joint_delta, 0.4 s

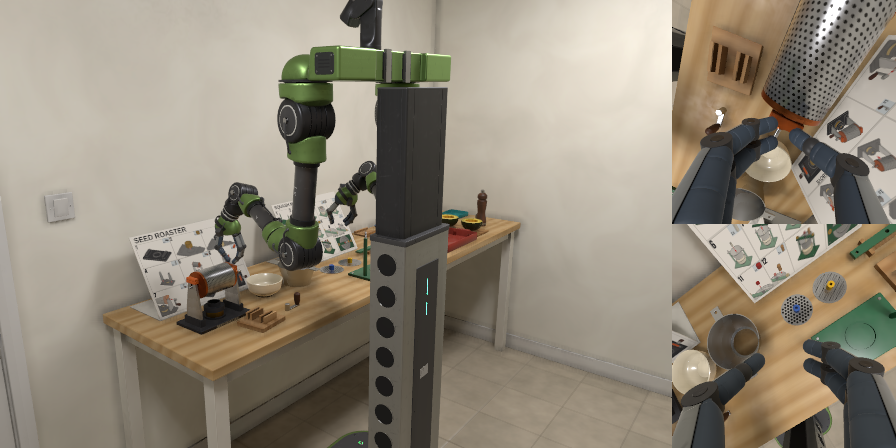R joints 34 -18 138 48 -95 93, 400 -318 1048, 40 -11 -91, -49 -87 -11, 41, tips 0 -30 145, 12 29 147, -12 29 147. L joints -13 0 116 -19 -84 -148, 493 157 993, -4 -5 -100, 93 38 -5, 12, tips 0 14 145, 12 -15 146, -12 -13 146. Torso joints 734. Base. Camera -905 1316 1560, 61 -75 -24, -78 -63 0

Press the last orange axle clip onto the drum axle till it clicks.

R500500500500500500501t500500500i500500500m500500500 L500496490499513505504t500502501i500499500m500498501 B500500500
